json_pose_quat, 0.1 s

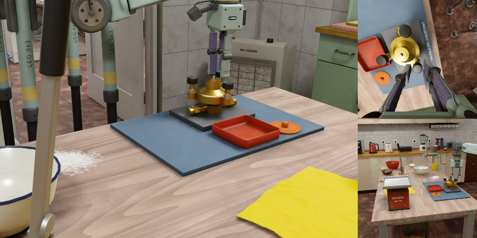R 655 97 112, 0 0 -100, -93 37 0, 28. Camera 1341 -631 371, -70 61 -36, 65 76 2
{"arm": {"position": [0.655, 0.097, 0.112], "rotation": [0.000, -0.560, 0.829, -0.002], "gripper": 0.028}}

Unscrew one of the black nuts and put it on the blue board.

{"arm": {"rotation": [-0.001, -0.331, 0.944, -0.002]}}
